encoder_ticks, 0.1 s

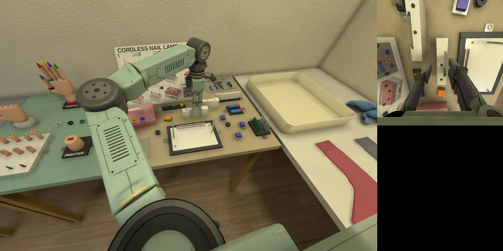R joints -20 101 87 86 79 93 32, 743 -230 87, 0 0 -100, -99 15 0, 38. Torso joints 617. Base. Camera 230 -25 544, 63 -21 -75, -31 -95 0
1823,3197,3043,3027,2948,3109,2411,38,617,0,0,2048

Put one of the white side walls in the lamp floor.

1816,3178,3060,3041,2966,3089,2407,38,617,0,0,2048
